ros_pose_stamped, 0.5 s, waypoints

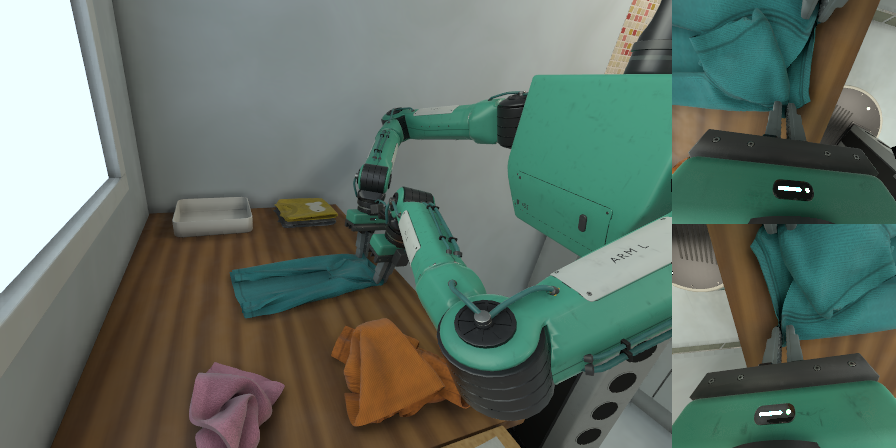R 436 -245 796, 6 11 -99, 95 31 9, 8. L 414 -123 797, 14 -18 -97, -96 -28 -9, 8. Base. Camera 642 512 1227, -15 -90 -41, -99 13 8
right_pose: {position: {x: 0.4357, y: -0.2454, z: 0.7962}, orientation: {x: -0.584, y: -0.809, z: -0.061, w: 0.006}}
right_gripper: {position: 0.0080}
left_pose: {position: {x: 0.4143, y: -0.1230, z: 0.7975}, orientation: {x: 0.793, y: -0.599, z: 0.112, w: 0.030}}
left_gripper: {position: 0.0080}
base: {forward: 0.0000, left: 0.0000, turn_left: 0.000}

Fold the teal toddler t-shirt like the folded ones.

right_pose: {position: {x: 0.4402, y: -0.2441, z: 0.8094}, orientation: {x: -0.585, y: -0.809, z: -0.044, w: 0.020}}
right_gripper: {position: 0.0077}
left_pose: {position: {x: 0.4193, y: -0.1218, z: 0.8089}, orientation: {x: 0.795, y: -0.597, z: 0.096, w: 0.045}}
left_gripper: {position: 0.0016}
base: {forward: -0.0001, left: 0.0001, turn_left: 0.000}
